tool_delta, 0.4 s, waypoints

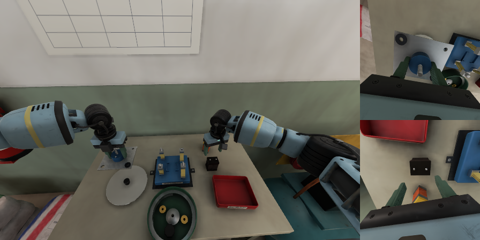R 174 513 409, 1 100 0, -96 1 -28, 75. L -275 441 330, 0 100 1, 100 0 5, 52. Base. Camera 624, 0 60 80, 100 0 0

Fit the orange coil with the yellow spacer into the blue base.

R426481496500500429500 L500500496500500500490 B500500500
